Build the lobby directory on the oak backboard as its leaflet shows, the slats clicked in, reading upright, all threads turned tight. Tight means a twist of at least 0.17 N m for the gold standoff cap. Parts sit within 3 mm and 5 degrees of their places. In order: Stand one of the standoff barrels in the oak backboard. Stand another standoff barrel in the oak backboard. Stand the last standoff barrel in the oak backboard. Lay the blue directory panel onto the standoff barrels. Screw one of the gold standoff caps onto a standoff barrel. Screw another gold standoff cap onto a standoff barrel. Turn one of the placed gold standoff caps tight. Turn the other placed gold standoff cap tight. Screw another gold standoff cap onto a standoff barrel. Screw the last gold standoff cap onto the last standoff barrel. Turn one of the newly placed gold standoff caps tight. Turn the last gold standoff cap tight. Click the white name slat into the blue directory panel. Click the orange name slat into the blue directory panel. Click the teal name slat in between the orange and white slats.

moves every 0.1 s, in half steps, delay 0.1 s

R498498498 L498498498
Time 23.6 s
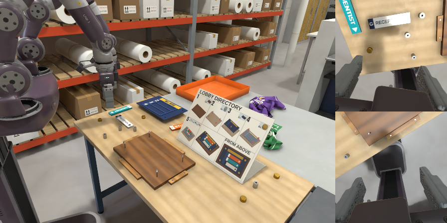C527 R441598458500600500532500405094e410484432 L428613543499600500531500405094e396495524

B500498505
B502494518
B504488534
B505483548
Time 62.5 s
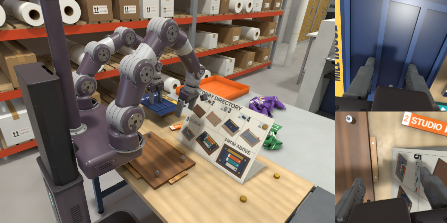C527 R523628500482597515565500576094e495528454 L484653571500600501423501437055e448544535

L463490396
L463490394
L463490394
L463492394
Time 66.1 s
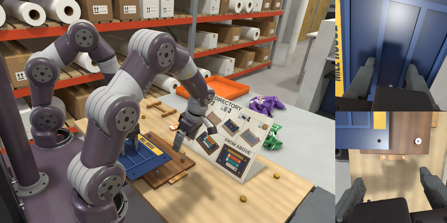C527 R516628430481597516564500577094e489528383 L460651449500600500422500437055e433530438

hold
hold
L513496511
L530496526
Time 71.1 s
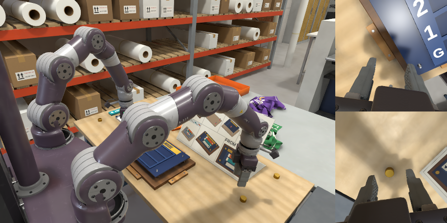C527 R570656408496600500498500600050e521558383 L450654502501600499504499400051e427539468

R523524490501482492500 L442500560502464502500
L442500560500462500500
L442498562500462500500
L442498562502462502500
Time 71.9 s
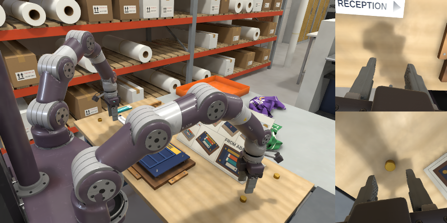C527 R574659407500600500490500600050e523560382 L425654528501600500558499418051e413545482

L442498560500462502500
L444500560502462502500
L444500560502462500500
L444500562502462500500
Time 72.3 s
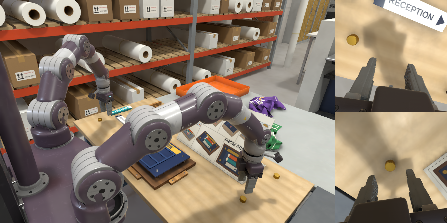C527 R574659407500600500490500600050e523560382 L413654542501600500579499438051e406550489

L444506560502462502500
L446512558500462502500
L457520545500464500500
L472524530502466500500
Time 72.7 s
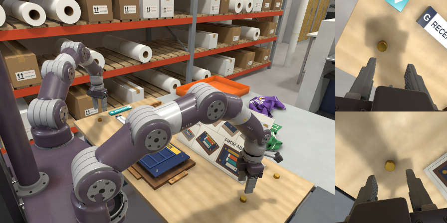C527 R573659407500600500490500600050e523560382 L402657554501600499593499463051e400560496

L485516515502478502500
hold
L500498498502500500500
hold
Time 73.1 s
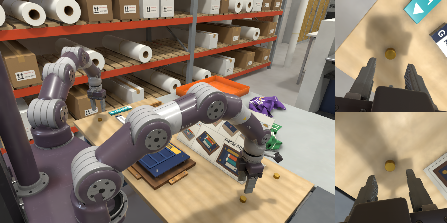C527 R574659407500600500490500600050e523560382 L400659556500600500596500472051e400563497

hold
hold
hold
R500500496
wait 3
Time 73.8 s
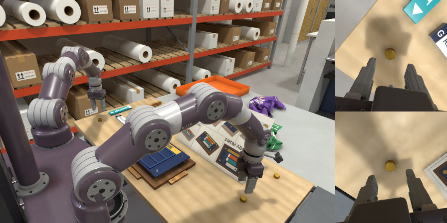C527 R574659406500600500490500600050e523560382 L400659556500600500596500472051e400563497

R506534496 L496532494
R510568495 L493564492
R508570495 L498568496
R502554498 L498554498
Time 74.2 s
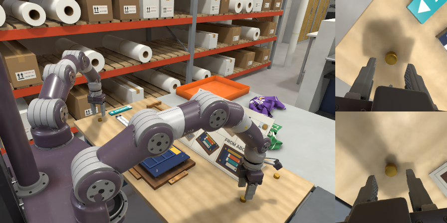C527 R575670406499600500490500600050e526569383 L400670555500600500596500472051e399570500

R500536498 L498534496
R498520496 L498518496
R500506496 L500506496
R500502498 L500500498
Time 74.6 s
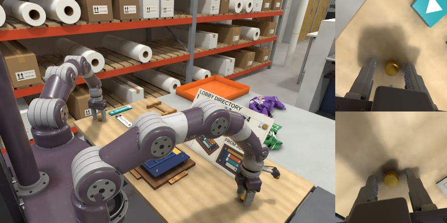C527 R575675406500600500490500600050e527572383 L399676555500600500596500472051e399573501

hold
R500498498500500498460 L500498498500500500460
R500498498500500500460 L500496498500500500460
R500498498500500500471 L500496498500500500464
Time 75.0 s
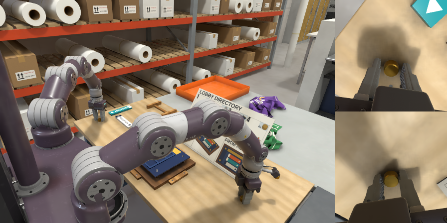C527 R575676406500600500490500600024e527573384 L400676555500600500596500472024e399573501

R500498498
hold
hold
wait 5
R500472498 L500478496
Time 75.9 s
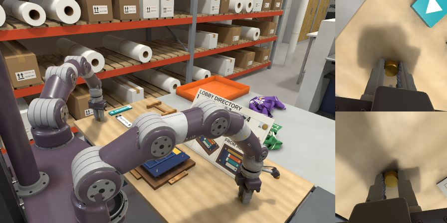C527 R575676406500600500490500600024e527572384 L400676555500600500596500472024e399574501

R498442498 L500458496
R492416499 L498440496
R478406501 L500430496500496500500
R449426511500490502500 L507430487500484500500
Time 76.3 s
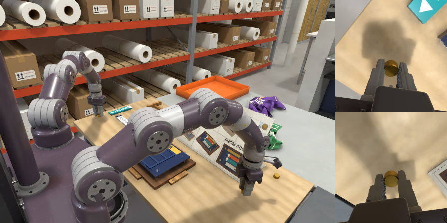C527 R573660406501600500490500600024e523560382 L400664555500600500596500473024e399565498

R419456521500480502500 L514438475500470500500
R404480526500476502500 L525454458500464500500
R398492529500474502500 L534470446498464500500
R396498527500474502500 L538486439498464498500
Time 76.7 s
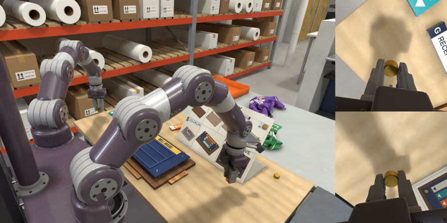C527 R554654412501600500474500597024e511547385 L405654547500600501600500498024e402553491

R396500527500476502500 L540494437498464498500
R396500529500476502500 L540498437498464500500
R396498529500474502500 L540498437498462500500
R396498527500474502500 L540498437500462498500
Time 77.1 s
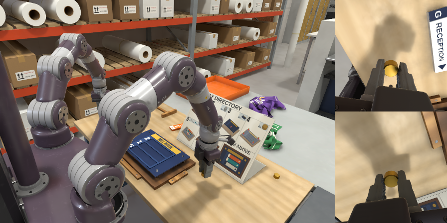C527 R531654419501600500456500590024e500540390 L414654534499600500597500526024e407546485

R396500527500474502500 L540498437500464498500
R396500527500476502500 L540496437498464498500
R396498529500476502500 L540496437498464500500
R394498529500474502500 L540498437500464500500
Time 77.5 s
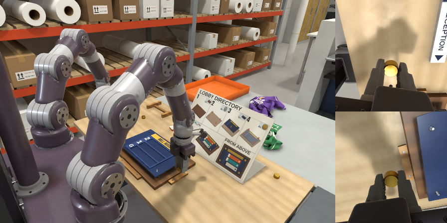C527 R509653425501600500441501580024e487537395 L422654521500600500586500551024e412541478

R398500527500474502500 L540498437500464498500
R413500522500476504500 L540498437498464498500
R433498516500478504500 L540498437498464498500
R462498508500486502500 L540498437500464500500
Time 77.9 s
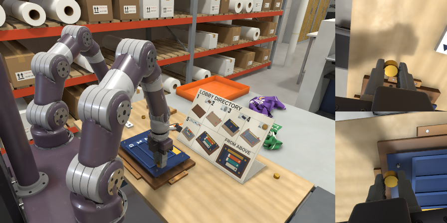C527 R491653431501600500427501568024e477536398 L431654508500600500568500573024e417537471

L540498437500464500500
L542496437498464498500
L542498437498464498500
L540498439498464498500
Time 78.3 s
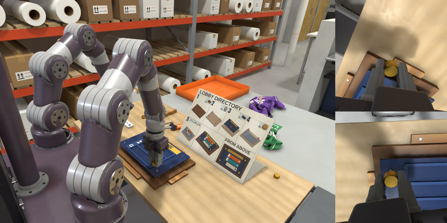C527 R489653431500600500426500567024e476536399 L440653494500600501546500589024e422535464

L538498441500464498500
L533498448500464498500
L525498458498466498500
L515498477498478500500
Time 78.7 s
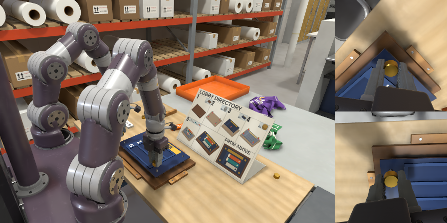C527 R489653431500600500426500567024e476536399 L447653483500600501520499598024e426533458

hold
hold
R498498498
hold
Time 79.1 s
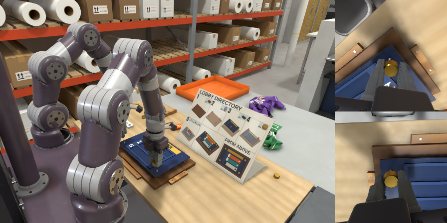C527 R489653431500600500426500567024e476536399 L448653483500600500517500599024e427534458

hold
R506520502 L508516497
R512538505 L516534495
R510534503 L514534497
R502522500 L504522498
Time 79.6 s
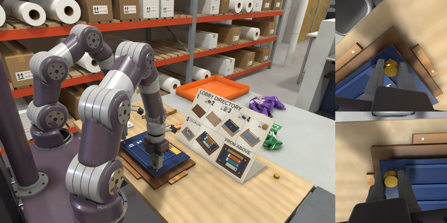C527 R491659432500600499426501567024e479540402 L450658482499600500517500599024e431538460

R498514498 L498512496
R498508496 L498508496
R500506498 L500508498
R500508498 L500510498
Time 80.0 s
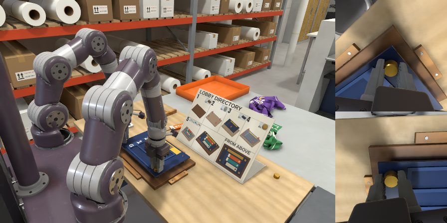C527 R491662432500600500426500567024e479542404 L450661482500600500517500599024e432539461

R500506498
hold
hold
L498504498
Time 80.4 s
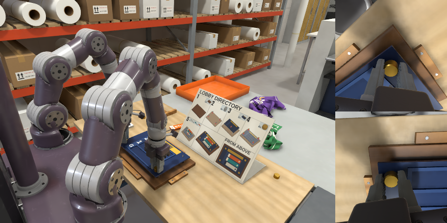C527 R491662432500600500426500567024e479542404 L450661482500600500517500599024e432539461

L500500498
L500500498500500500500
L502500498
hold
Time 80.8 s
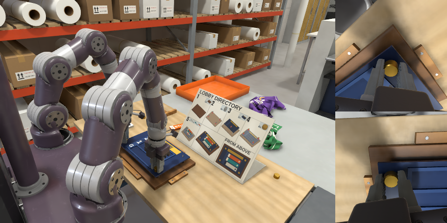C527 R491662432500600500426500567024e479542404 L450661482500600500517500599024e432539461

L500500496
L498500496
L496500496
L496500500
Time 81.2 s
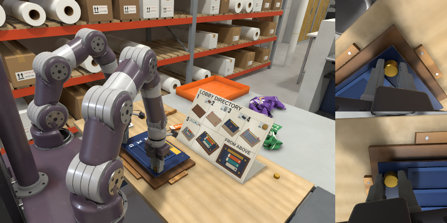C527 R491662432500600500426500567024e479542404 L450661482500600500517500599024e432539461

L498498502
L500498502
L502498504
hold
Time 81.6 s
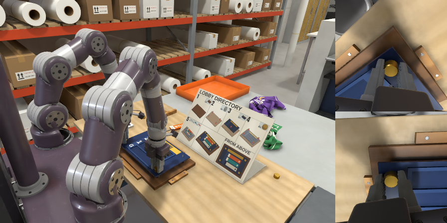C527 R491662432500600500426500567024e479542404 L450662482500600500517500599024e432540462

L504498502
L506498500
hold
L502502500
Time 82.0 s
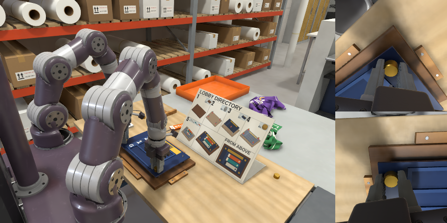C527 R491662432500600500425500567024e479542404 L450662482499600500517500599024e432540461

L500506500
hold
hold
R500506498500544500500 L502502500500540500500
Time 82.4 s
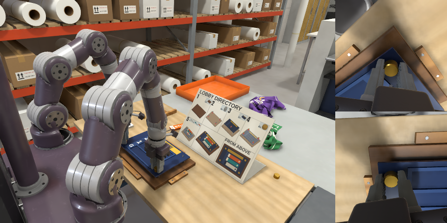C527 R491662432500600500426500567024e479542404 L450662482500600500517500599024e432540462

R500506498500590500500 L502502500500580500500
R500506498500608500500 L502502502502594500500
R500506498502608500500 L502502502502596500500
R500506498502608500500 L502502502500598500500
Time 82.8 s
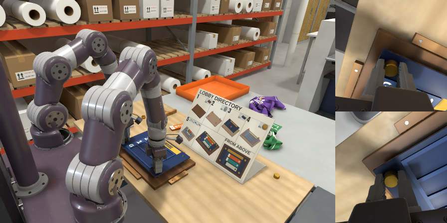C527 R491662432500600500490500599024e479542404 L450662482500600500573500568024e432540462

R500506498500608500500 L502502502500596500500
R498506498500610500500 L502502502502596500500
R498506498500610500500 L502502502502596500500
R498506498500610500500 L502502502502598500500
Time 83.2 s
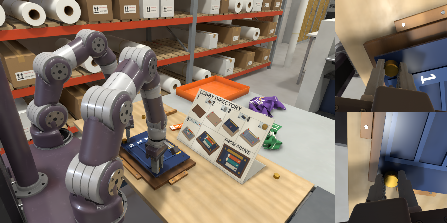C527 R491662432501600500566500576024e479542403 L450662482500600500600500503024e432540462

R498506498500610500500e505500508 L502502502502598500500e502502498
R498506498500608502500 L504502502502596500500
R498504498502608500500 L504502502500596500500
R498504500502608500500 L504502500502596500500
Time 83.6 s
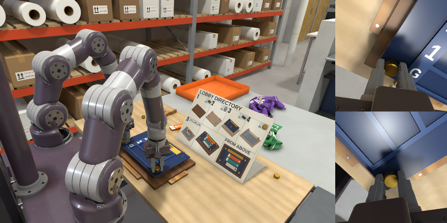C527 R490662431501600500600499503024e479542404 L450662482500600500576500435024e432540462

R498504500500608502500 L504502500502596500500
R498504500500610502500 L504500500502596500500
R500504500502610502500 L504500500502596500500
R500504500502610500500 L504500500502596500500
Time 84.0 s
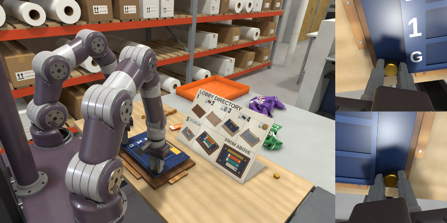C527 R490662432501600500571500429024e479542404 L450662482500600500514500401024e432540462

R500504500502608500500 L504500498502596500500
R500504500502608500500 L504500498502596500500
R500504500502610502500 L504500498502598500500
R500504500502608502500 L504500498502598500500
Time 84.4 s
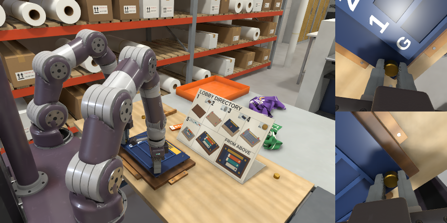C527 R490662432500600500497500400024e479542404 L450662482500600500445500416024e432540462

R500504500502608500500 L504500498502596500500
R500504498502608500500 L504500496502596500500
R500504498502610500500 L502500496500596500500
R502502498500610500500 L502500496500596498500
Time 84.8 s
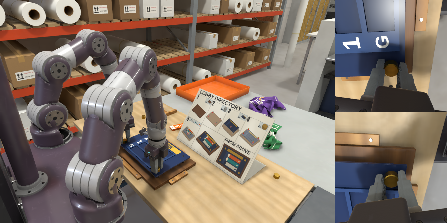C527 R490662432500600500425500434024e479542404 L450662482499600500403499474024e432540462

R502502498500608500500 L502500496500596498500
R502502498500608498500 L502500496500596500500
R500502498500602498500 L502500496500590500500
R500502498502566500500 L502500496500558500500
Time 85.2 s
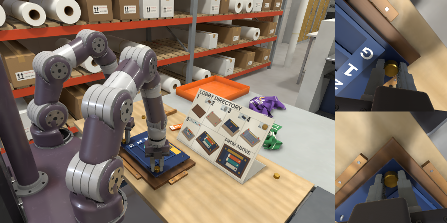C527 R490662432500600500400500508024e479542404 L450663482500600500410500543024e432540462

hold
R500502498500504500500
hold
hold
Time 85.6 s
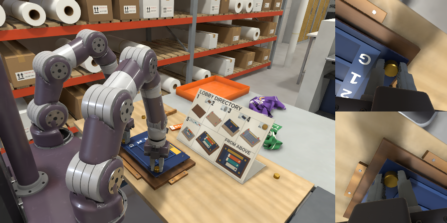C527 R491662432500600500402500518024e479542404 L450663482500600500414500551024e432540462

R500502498500500500510 L502500496500500500510
R500502498500500500508 L502500496500500500508
hold
hold
R498498496500494500500 L498498498500494500500
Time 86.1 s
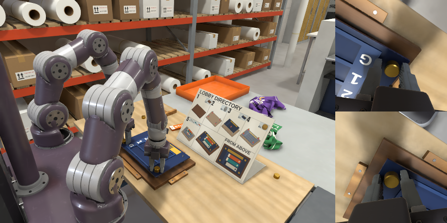C527 R491663432500600500402500518032e479542404 L450663482500600500414500551032e432540462

R498498496500454500500 L498498498500454498500
R500498498500412500500 L498498498500412498500
R500500498500394500500 L500498498500394500500
R500500498500392500500 L500498498500392500500
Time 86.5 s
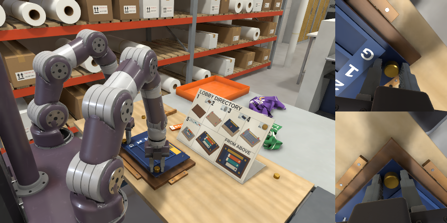C527 R491663432500600500404500473032e479542404 L450663482500600500400500508032e432540462

R500498498500392500500 L500498498500392500500
R498498498500390500500 L500498498500390500500
R498498498500390500500 L500498498500390500500
R500498498500390502500 L500498498498392500500
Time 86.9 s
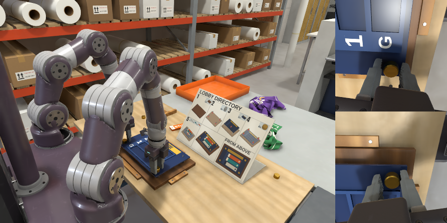C527 R490663432501600500455500411032e479542404 L450663482500600500427500432032e432540462

R500498498500390502500 L500498498498392500500
R500498498500392500500 L500500498500390500500
R500498498500392500500 L498500498500390500500
R500498498500390500500 L498498498500392498500
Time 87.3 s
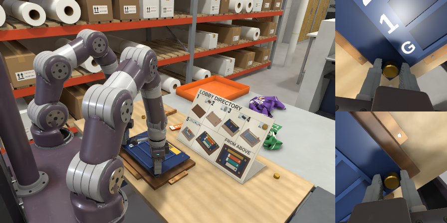C527 R491663432500600500535500406032e479542404 L450663482500600500501500400032e432540462

R500500498500390500500 L500496498500390498500
R500500498500392500500 L500498498500390500500
R500498498500390500500 L500498498500390500500
R500498498500390500500 L500498498500392500500
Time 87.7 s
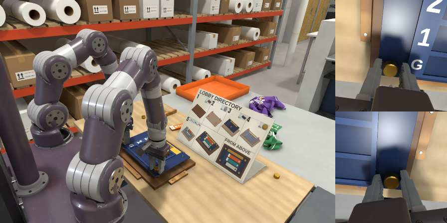C527 R491663432500600500593500464032e479542404 L450663482500600500575500434032e432540462

R498498496500392500500 L500498498500392498500
R498498496500390500500 L500498498500390498500
R500498498500390498500 L498498498498390500500
R500498498500392498500 L498498498498392500500
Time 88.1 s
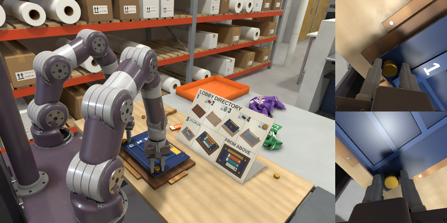C527 R490663432500600500589500545032e479542404 L450662482500600500599500511032e432540462

R500498498500390500500 L500498498500390498500
R500498498500390500500 L500498498500390498500
R500500498500390500500 L500498498500390500500
R498500498500392500500 L500498498500392500500
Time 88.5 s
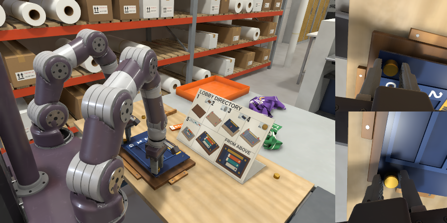C527 R491662432500600500527500596032e479542404 L450662482500600500559500581032e432540462

R500498498500390500500 L500498498500392500500
R500498498500392500500 L500498498500392500500
R500498498500392500500 L500498498500390500500
R500498498500398500500 L500498498500398500500
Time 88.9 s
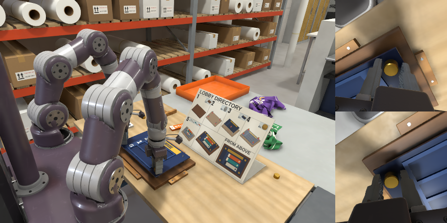C527 R491663432500600500447500585032e479542404 L450662482500600500480500598032e432540462

R500498498500436500500 L498498498500438500500
hold
L500498498502496500500
R498498498502502500468 L500498498502500500468
